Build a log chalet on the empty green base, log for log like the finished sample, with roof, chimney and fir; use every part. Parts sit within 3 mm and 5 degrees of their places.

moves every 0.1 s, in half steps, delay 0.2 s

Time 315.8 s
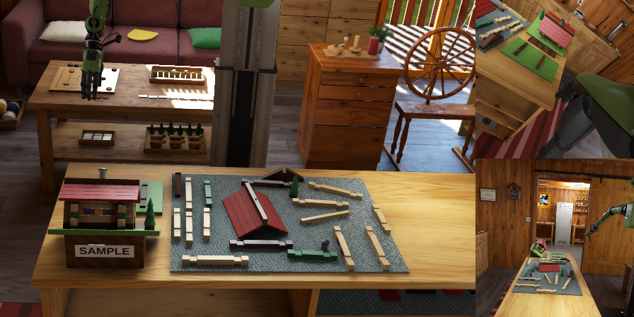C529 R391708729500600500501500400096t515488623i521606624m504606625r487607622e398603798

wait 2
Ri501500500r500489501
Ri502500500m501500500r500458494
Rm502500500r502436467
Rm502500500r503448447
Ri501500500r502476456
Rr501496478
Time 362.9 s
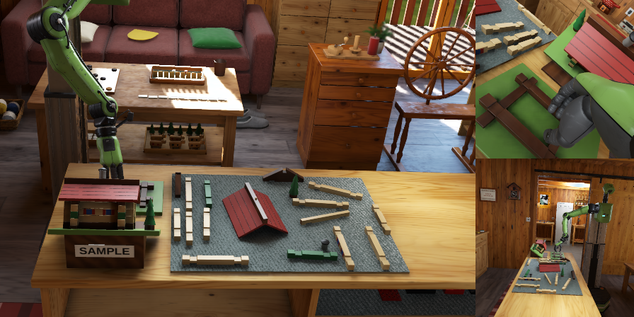C529 R425742639502600509530508405027t515526624i524568625m506568625r490540565e376629657

hold
R500500500500500500500
hold
hold
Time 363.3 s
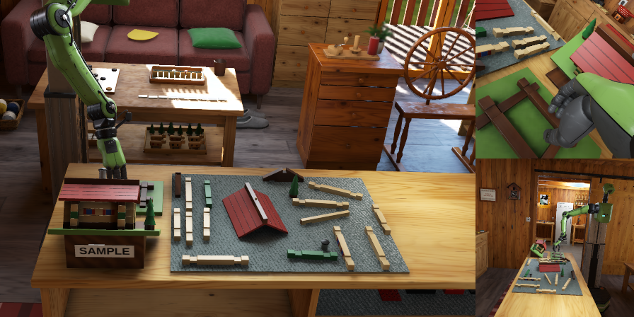C529 R427741635500599511542510410026t515526624i524568625m506568625r490540566e379627655

B503500500
B512500500
B526500500
B539500500
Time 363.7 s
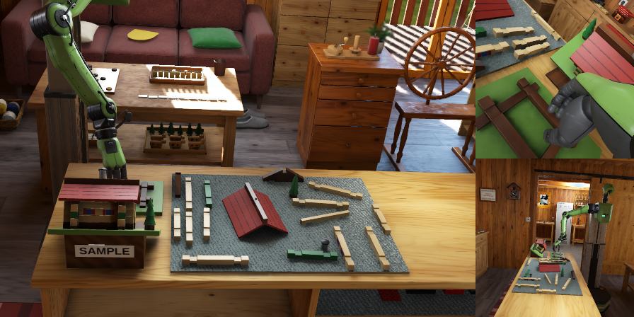C529 R427741635500599511542510410026t515526624i524568625m506568625r490540566e379627655

B550500500
B558500500
B563500500
B565500500
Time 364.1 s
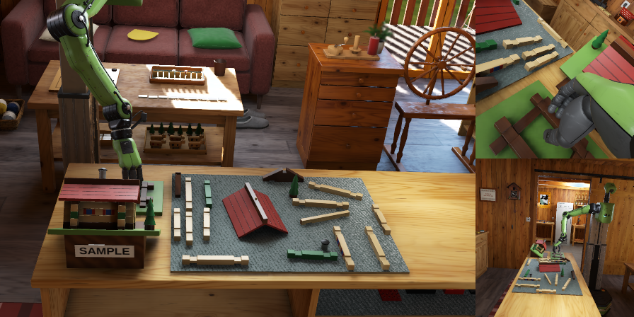C529 R442741636500599511542510410026t515526624i524568625m506568625r490540566e394627656

B563500500
B559500500
B551500500
B541500500
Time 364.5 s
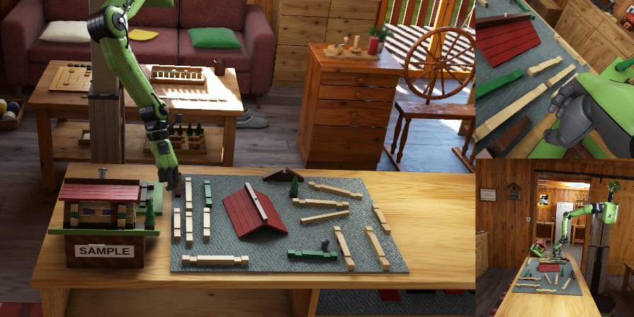C529 R468741639500599511542510410026t515526624i524568625m506568625r490540566e420627659

B529500500
B516500500
hold
hold
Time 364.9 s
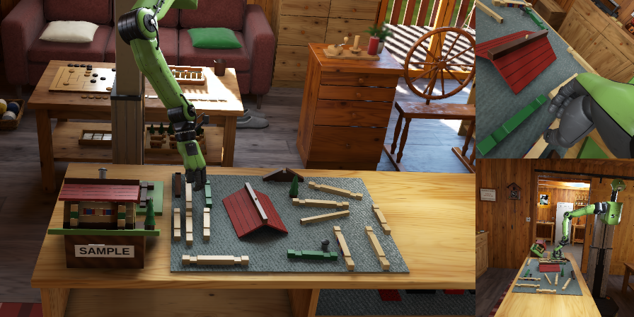C529 R487741640499599511542510410026t515526624i524568625m506568625r490540566e439627660

hold
hold
hold
R508500488501492501500
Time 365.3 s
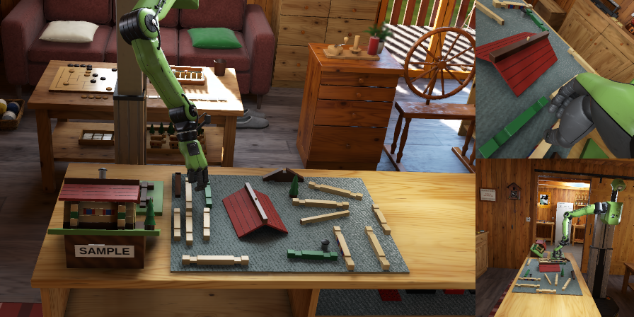C529 R487741640500599511542510410026t515526624i524568625m506568625r490540566e440627660

R511498474503480500500
R518494454507466499500
R524488440507456499500
R529476431506448497500
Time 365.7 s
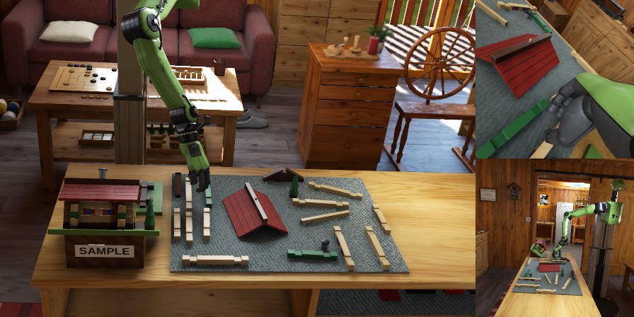C529 R489740638499599511547511413026t515526624i524568625m506568625r490540566e441626660

R529462428506442495500
R526444428505438493500
R520430433503438492500
R516416440502438490500
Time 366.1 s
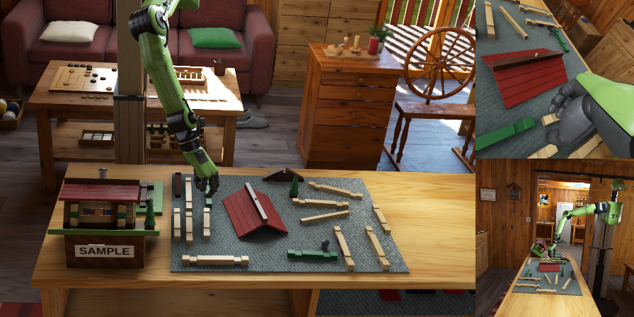C529 R493737626496599515572513432026t515526624i524568625m506568625r490540566e447624657

R510406448502438487500
R506402459501442489500
R502406469499450487500
R499428482499464490500
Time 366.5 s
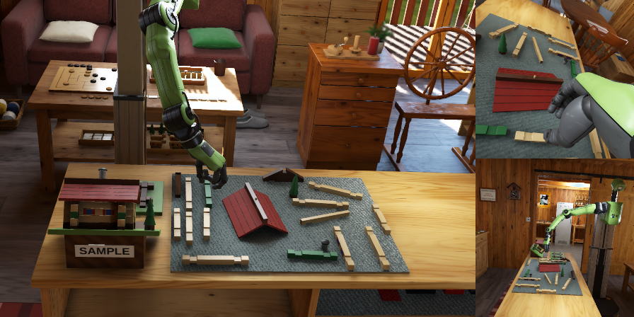C529 R497719611496599514597508476026t515526624i524568625m506568625r490540566e454620655

R498454491499476493500
R499480499500488497500
hold
R500500503
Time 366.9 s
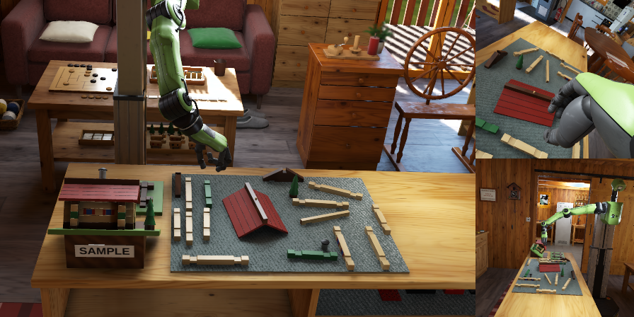C529 R497703606499599512600501505026t515526624i524568625m506568625r490540566e459618655

hold
hold
R500506500e500508500
R500518500e500518500
R500532500e500532500
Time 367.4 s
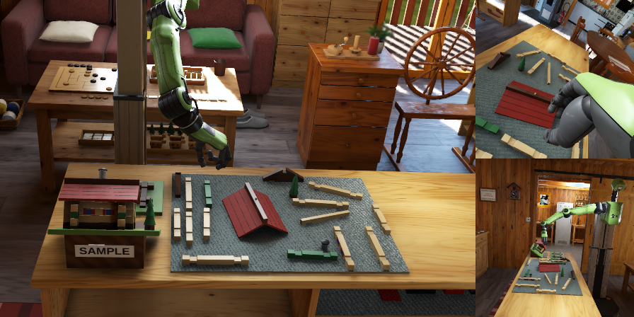C529 R497702606499599512600500506026t515526624i524568625m506568625r490540566e459618655

R500542500e500542500
R500552500e497548500
R500558500e496550501
R501556499e497548500
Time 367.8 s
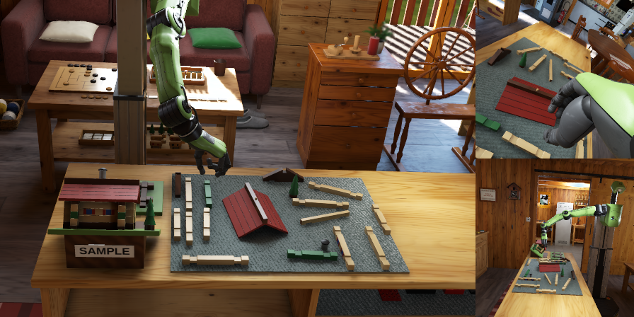C529 R497710606499599512600500506026t515526624i524568625m506568625r490540566e459624655

R501548499e500546500
R500546497e500546500
R500546497e500546500
R500548497e499546501
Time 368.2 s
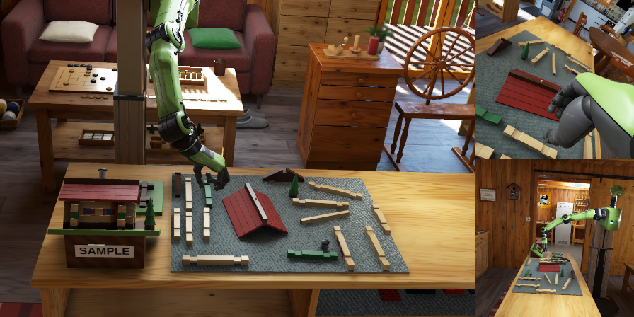C529 R497720606499599512600500506026t515526624i524568625m506568625r490540566e458634655

R501548499e500546500
R501546499e500546500
R501546499e500546500
R499548499e500546500
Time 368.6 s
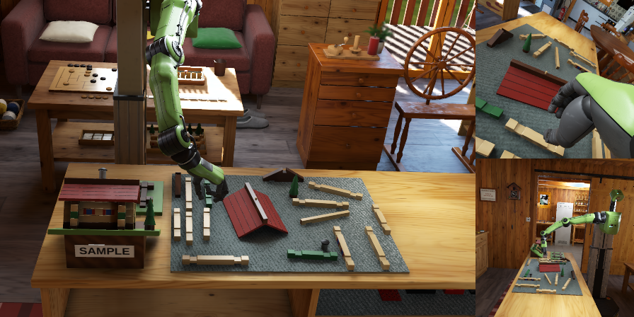C529 R497731606499599511600500506026t515526624i524568625m506568625r490540566e459644655

R499544499e500546500
R499534499e503542500
R501520499e503528500
hold
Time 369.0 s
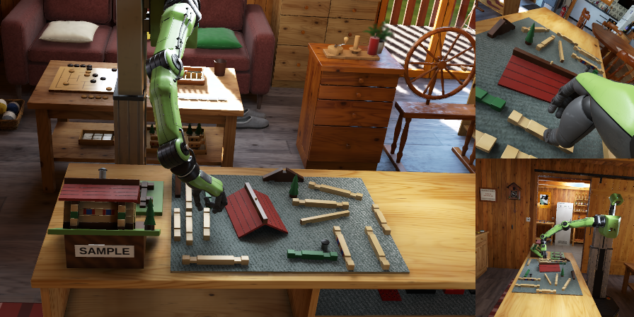C529 R497740606499599512600500506026t515526624i524568625m506568625r490540566e459654655

hold
hold
hold
hold
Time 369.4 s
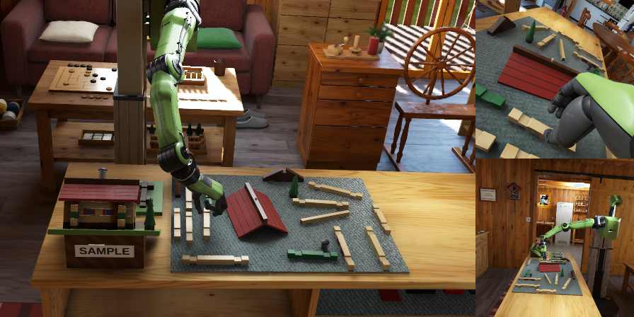C529 R497742606499599512600500506026t515526624i524568625m506568625r490540566e459658655

R499518501494500500500
R498532504490500498500
R498540504487502498500
R500538503486502499500
R501532501489500499500
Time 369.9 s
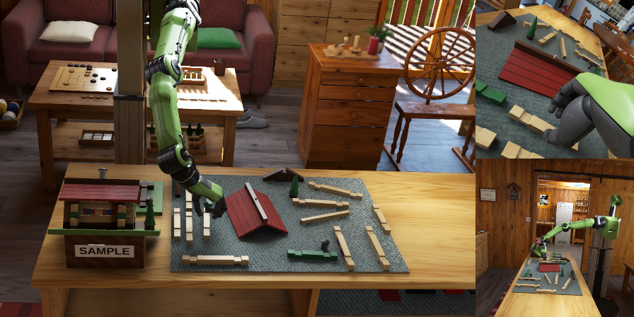C529 R497745606499600509600500506026t515526624i524568625m506568625r490540566e458659655

R500522503492500500500
R500512500
R500504500
hold
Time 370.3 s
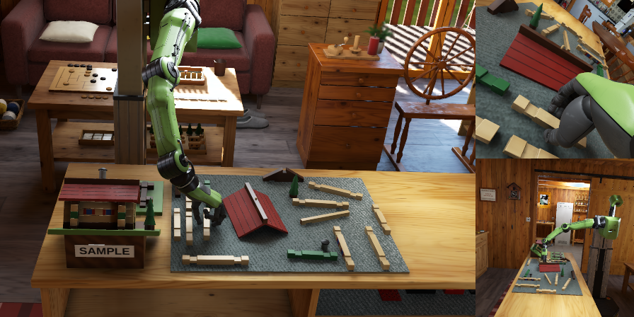C529 R497752606500600501600500506026t515526624i524568625m506568625r490540566e456661656

R500500500500500500500t500504500i500496500m500496500
Rt500505500i500495500m500495500
Ri500495500m500495500
Rt500504500i500495500m500495500
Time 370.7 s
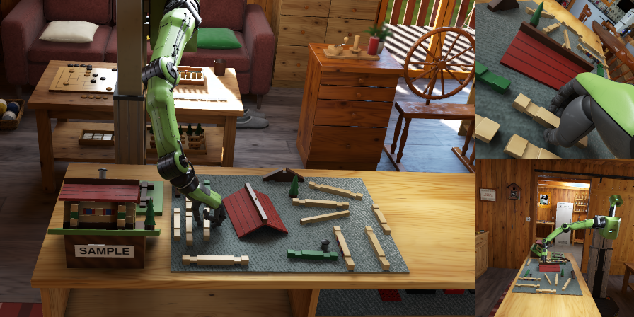C529 R497753606500600500600500505023t515528624i524566625m506566625r490540566e456661656

Rt500504500i500495500m500495500
Rt500499500i500495500m500499500
Rt501504499i499498499m500499499
Rt501510497i499497498m500497498r500500498
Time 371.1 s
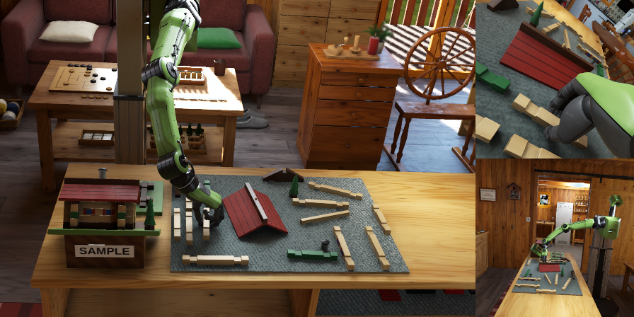C529 R497753606500600500600500505016t515531625i524561626m506561626r490540566e456661656

Rt502515495i499496498m500494497r500500497
Rt501514496
R500498500i499494498r500500497
R500486500506500500500t501512497i499493498r500500497
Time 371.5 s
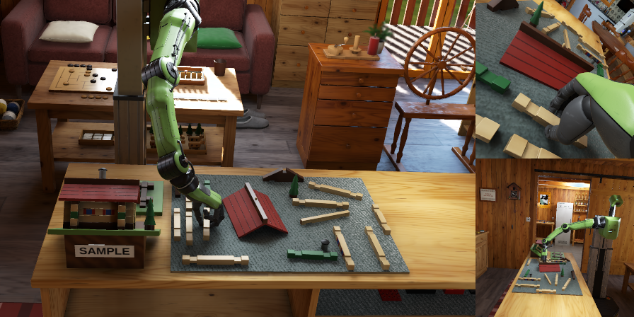C529 R497753606500600500600500505014t515532624i524561625m506561625r490541564e456661656

R501472499508500500500
R501466499511498501500r500500497
R500468500511498501500
R499480501
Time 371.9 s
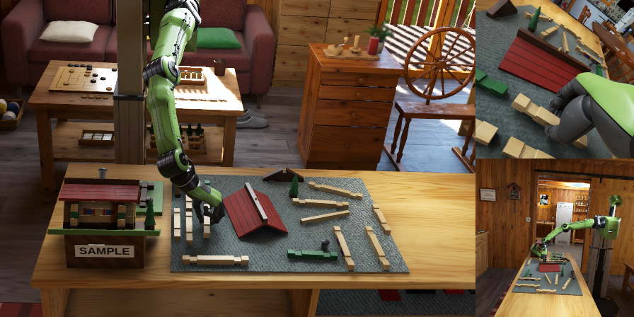C529 R497749606500600505600500506013t515532624i524561625m507561625r490541560e456660655

Ri499494498r500501498
hold
R500500500
Rr500501499
hold
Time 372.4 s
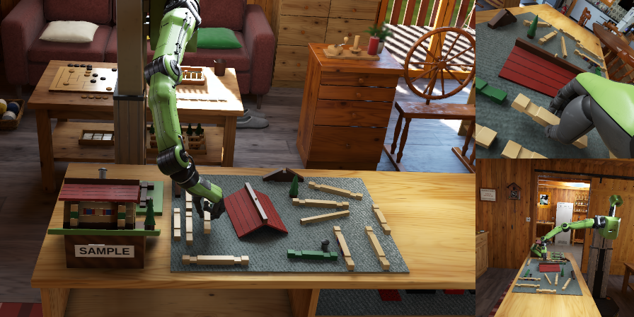C529 R497746606500600509600500506013t515532624i524561625m507561625r490542557e458659655

hold
R499500501
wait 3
R500496500
R500488500e500488500
R500474500e500474500
R499462501e500462500
R500452503e501456499
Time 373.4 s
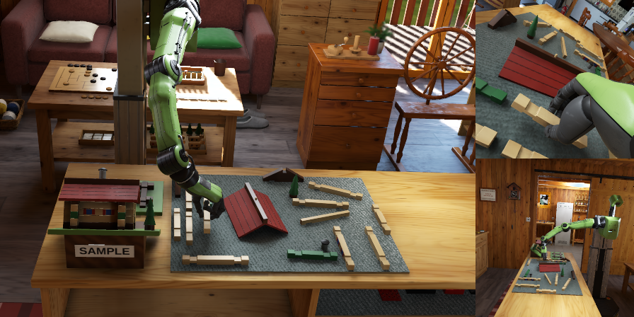C529 R497745606500600509600500506013t515532624i524561625m507561625r490542556e458658655

R500442503e504452499
R501442501e504450499
R499448501e501452499
R499454501e500454500
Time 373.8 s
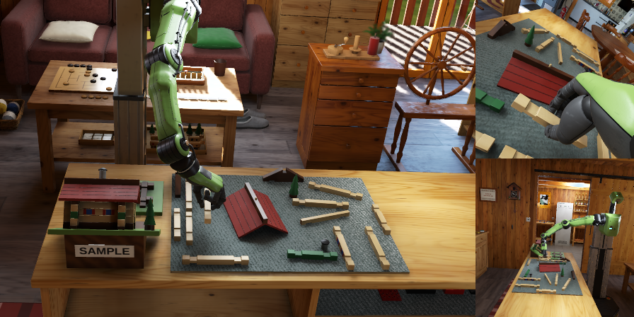C529 R497735606500600509600500507013t515532624i524561625m507561625r490542556e458649655

R498452504e500454500
R500452503e500454500
R500452503e500454500
R500452503e500454500
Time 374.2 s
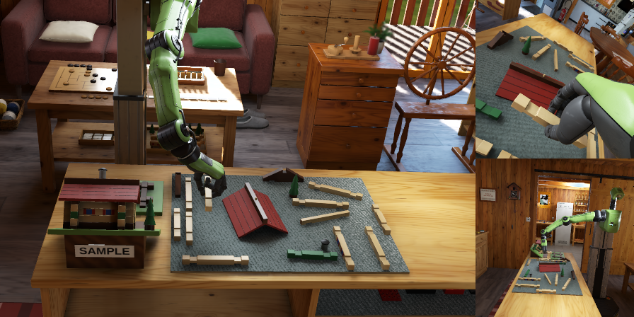C529 R497725606499600510600500507013t515532624i524561625m507561625r490542556e458639655

R500452503e500454500
R500450503e500454500
R500452503e500454500
R500458503e499456501
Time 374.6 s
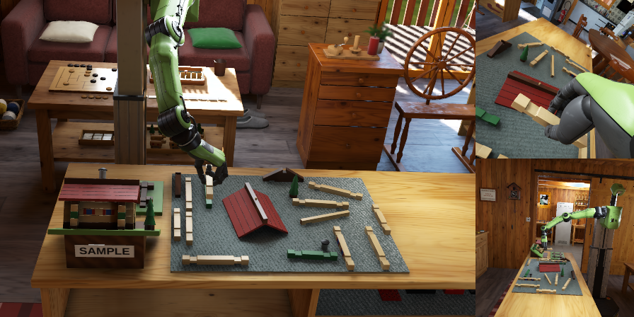C529 R497715606499600509600500507013t515532624i524561625m507561625r490542556e458629655

R500472503e496464501
R499486501e497482500
hold
hold
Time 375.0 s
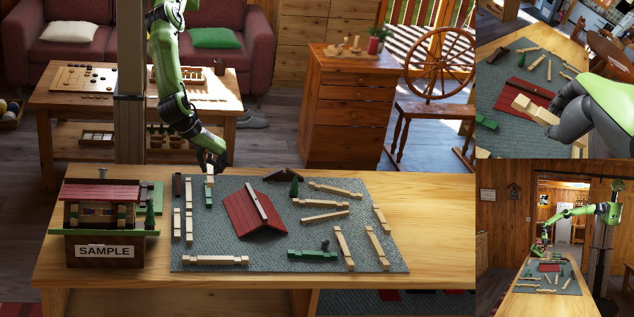C529 R497707606500600509600500506013t515532624i524561625m507561625r490542556e458620655

hold
hold
hold
B498500499
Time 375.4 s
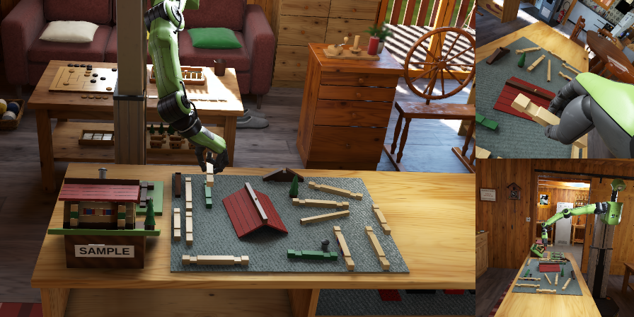C529 R497706606500600509600500506013t515532624i524561625m507561625r490542556e458619655

B494500499
B494500499
hold
hold
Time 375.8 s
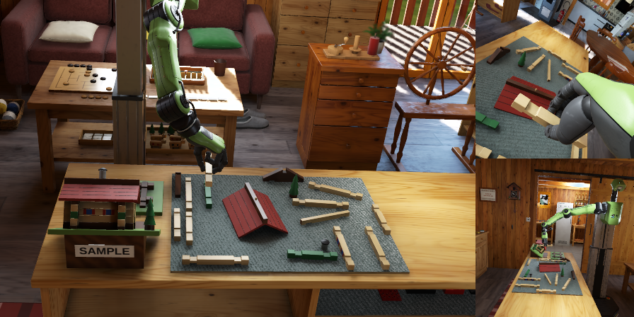C529 R496706606499600509600500506013t515532624i524561625m507561625r490542556e456619655

hold
hold
hold
hold
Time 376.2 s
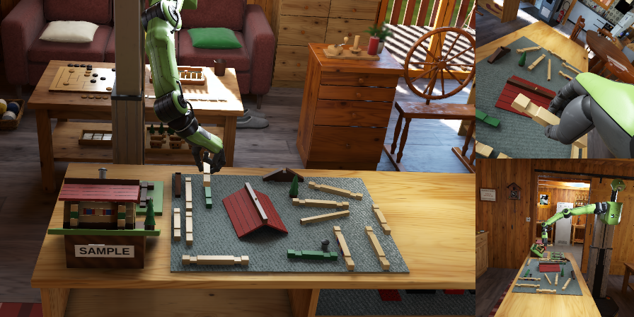C529 R495706606500600509600500506013t515532624i524561625m507561625r490542556e456619655

R485510508
R474522516501498501500
R455536528503496503500
R440546538504494502500
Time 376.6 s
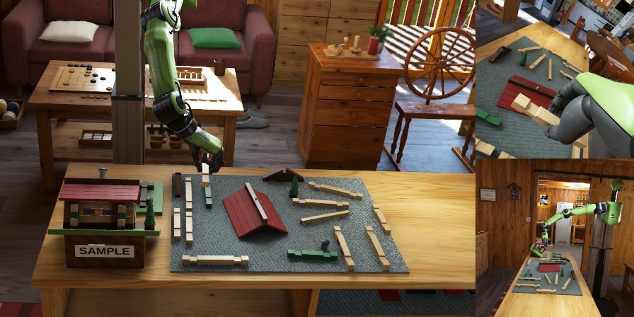C529 R494707606500600509600500506013t515532624i524561625m507561625r490542556e455620655

R424556547506494503500
R415560555506494503500
R414558560506496503500
R413556562506496503500
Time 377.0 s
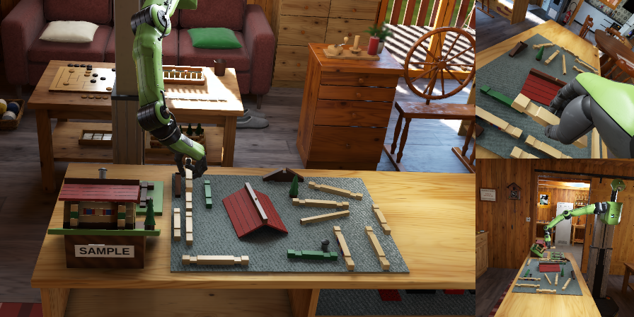C529 R482716614498599512600501510013t515532624i524561625m507561625r490542556e448623657

R415554564
R415554564500498503500
R418554561497500506500
R425552557495504507500
